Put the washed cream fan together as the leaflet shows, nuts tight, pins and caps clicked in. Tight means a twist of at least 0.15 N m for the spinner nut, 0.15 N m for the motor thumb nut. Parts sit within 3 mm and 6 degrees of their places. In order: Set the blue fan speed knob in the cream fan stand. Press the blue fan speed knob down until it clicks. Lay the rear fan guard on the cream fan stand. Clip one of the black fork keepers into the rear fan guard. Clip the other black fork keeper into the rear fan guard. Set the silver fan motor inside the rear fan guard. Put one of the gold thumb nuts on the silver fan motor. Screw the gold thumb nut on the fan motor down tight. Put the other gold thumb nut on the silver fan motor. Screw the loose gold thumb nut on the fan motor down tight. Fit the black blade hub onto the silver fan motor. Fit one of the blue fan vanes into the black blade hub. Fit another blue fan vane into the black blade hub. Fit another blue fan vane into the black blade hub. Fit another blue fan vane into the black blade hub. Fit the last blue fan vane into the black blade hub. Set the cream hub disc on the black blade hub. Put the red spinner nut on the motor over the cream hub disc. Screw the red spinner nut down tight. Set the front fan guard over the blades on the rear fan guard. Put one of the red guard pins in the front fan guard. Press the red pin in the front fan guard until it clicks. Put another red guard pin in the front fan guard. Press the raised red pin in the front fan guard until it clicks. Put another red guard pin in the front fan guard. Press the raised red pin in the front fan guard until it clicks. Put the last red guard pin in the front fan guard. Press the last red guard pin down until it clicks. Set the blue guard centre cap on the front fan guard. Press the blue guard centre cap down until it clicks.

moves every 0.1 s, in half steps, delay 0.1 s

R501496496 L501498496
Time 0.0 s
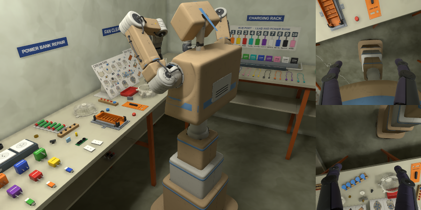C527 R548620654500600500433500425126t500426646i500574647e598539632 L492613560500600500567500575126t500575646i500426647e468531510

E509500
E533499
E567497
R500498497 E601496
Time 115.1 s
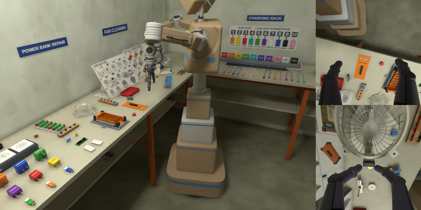C527 R491647778500600500592500462028t500477645i500522646e542558775 L482636590500600500481500402126t500575646i500426647e493545541

R448516410501496498500t500498501i500503501
R444524405500496500500
R445526403500496500500t500497501
R448526407500496500500i500502500
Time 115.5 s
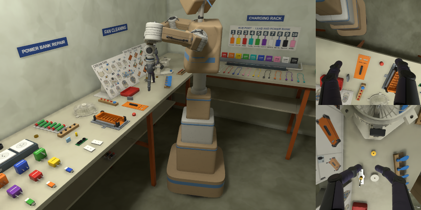C527 R480651760500600500593500464032t500475645i500524646e531560767 L482636590500600500481500402126t500575646i500426647e493545542

R450526411499496502500
R452524416499496502500
R462518434
R474514450500498500500
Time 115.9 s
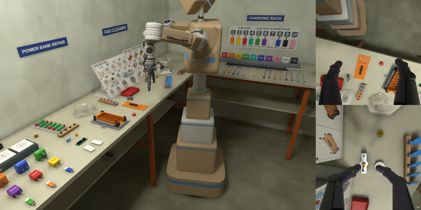C527 R470657744501600500594500466035t500474646i500526646e519564753 L482636590500600500481500402126t500575646i500426647e493545542

R489506475
hold
hold
hold
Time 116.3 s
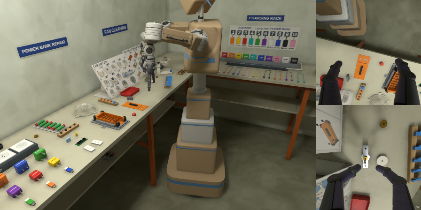C527 R466659738501600500594499467035t500474646i500526646e515567746 L482636589500600500481500402126t500575646i500426647e493545541

R503498499
hold
R500508500t500501500i500497500
R494526506499498502500t500508498i500487497
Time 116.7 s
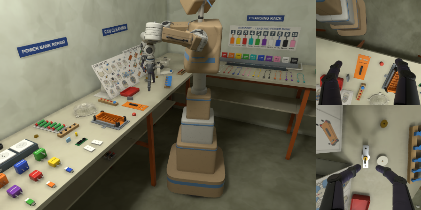C527 R466659738501600500594499467035t500474646i500526646e515567746 L482636589500600500481500402126t500575646i500426647e493545541

R492544507t500503499i500496499
R493556505t500511497i500485495
R496556502501498503500t500498502i500504502
R502546501
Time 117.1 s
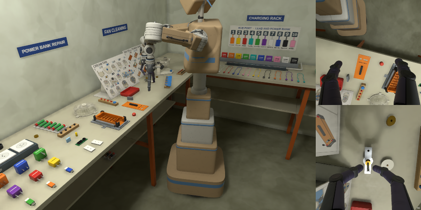C527 R464669739501600499595499468017t500482644i500515644e513573741 L482636590500600500481500402126t500575646i500426647e493545541

R504530500
R504512500
Rt500499500
hold
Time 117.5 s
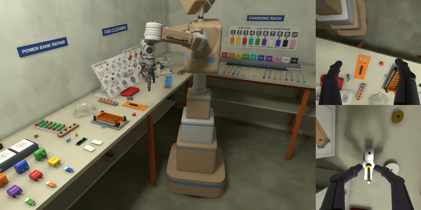C527 R464675739500600500595500469028t500477646i500522647e513578738 L482636589500600500481500402126t500575646i500426647e493545541

Rt500511500i500489500
Rt500507498i500491497
Rt500504500i500496500
Rt500503500i500497500
Rt500510497i500488496
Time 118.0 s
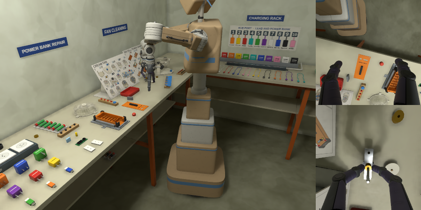C527 R463675739499600500595500469015t500483646i500515646e513578738 L482636589500600500481500402126t500575646i500426647e493545541

Rt500518493i500476489
Rt500521489i500470483
Ri500471484
Rt500520490i500470484
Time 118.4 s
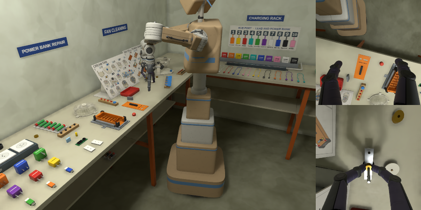C527 R463675739499600500595500469010t500487645i500513646e513578738 L482636589500600500481500402126t500575646i500426647e493545541

hold
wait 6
R505488499
R505474499
R504464500
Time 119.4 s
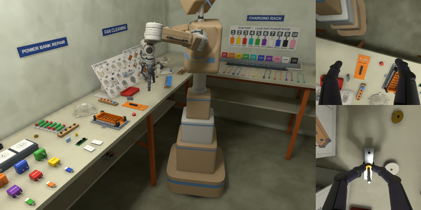C527 R464674739499600500595501469009t500487645i500513646e513578739 L482636589500600500481500402126t500575646i500426647e493545541

R506460501
R507468500
hold
R505494499
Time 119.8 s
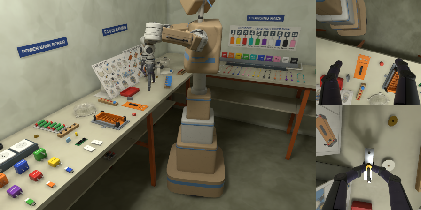C527 R464667739499600500595501469009t500487645i500513646e514573742 L482636590500600500481500402126t500575646i500426647e493545541

hold
R504496500
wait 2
R506496501
hold
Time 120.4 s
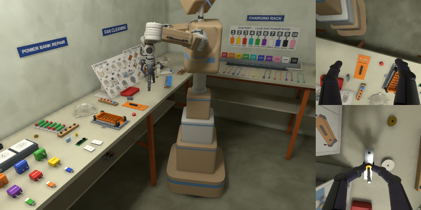C527 R464667739499600500595500469009t500487645i500513646e514573742 L482636590500600500481500402126t500575646i500426647e493545541

hold
hold
R515478518
R527456537500502500500
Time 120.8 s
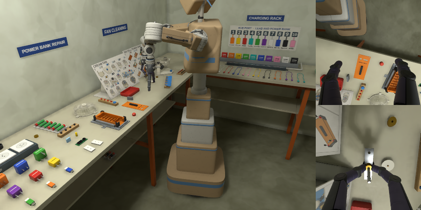C527 R464667739499600500595501469009t500487645i500513646e514573742 L482636590500600500481500402126t500575646i500426647e493545541

R539434560
R550422573501504498500e541446565
R553416580e548440565
R554414578498504499500
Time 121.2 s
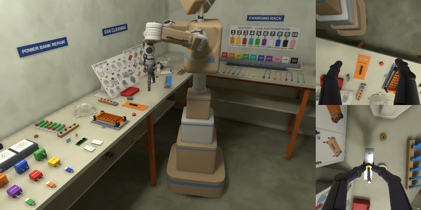C527 R469658748499600500595501468009t500487645i500513646e521564756 L482636590500600500481500402126t500575646i500426647e493545541

R555410581
R553414580499502497500e547446534
R559430590501504498500e547450530
R563452595501504498500e547472530
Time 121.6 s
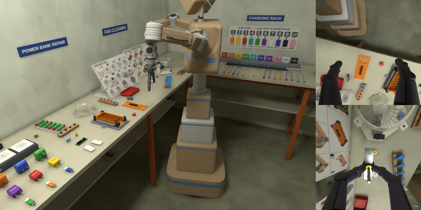C527 R480640765499600500594501466009t500487645i500513646e534552768 L482636590500600500481500402126t500575646i500426647e493545541

R566484601501504498500e545496531
R564512600501504498500
R561540594501504498500
R551556576
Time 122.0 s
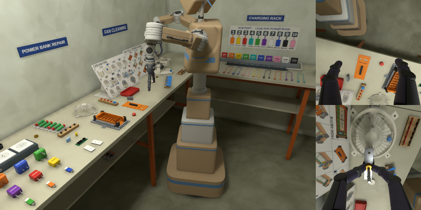C527 R494634787500600499593500463009t500487645i500513646e545550775 L482636590500600500481500402126t500575646i500426647e493545541

R531564546
R514556515
R502532497
hold
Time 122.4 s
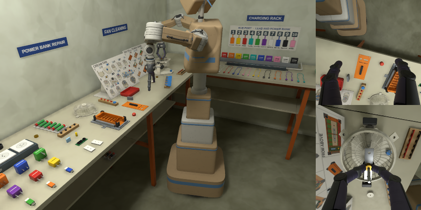C527 R501646798501600499592499462009t500487645i500513646e547557777 L482636590500600500481500402126t500575646i500426647e493545541

hold
R504496498
hold
hold
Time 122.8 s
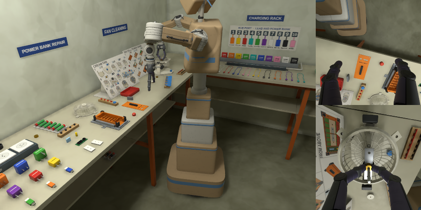C527 R501649798500600500592500462009t500487645i500513646e547558778 L482636590500600500481500402126t500575646i500426647e493545541

R500496496
R500496493
hold
hold
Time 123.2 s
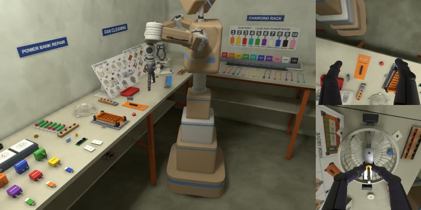C527 R500649798500600500592500462009t500487645i500513646e547558777 L482636590500600500481500402126t500575646i500426647e493545541

hold
R508496507
R512498516502502501500
R512504516e499518502
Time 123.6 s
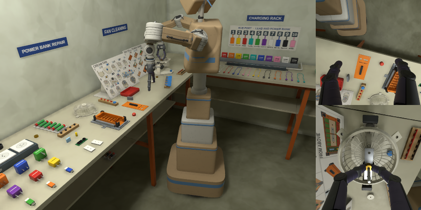C527 R501649798500600500592500462009t500487645i500513646e547558778 L482636590500600500481500402126t500575646i500426647e493545541

R508506509
hold
R501498498
hold
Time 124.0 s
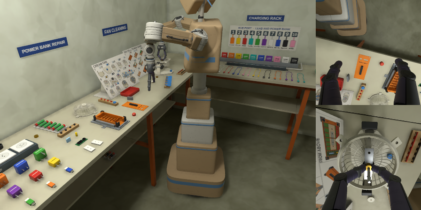C527 R502650801500600500592500461009t500487645i500513646e547560778 L482636590500600500481500402126t500575646i500426647e492545542

hold
hold
R504496498
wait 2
R502498497
R504500498
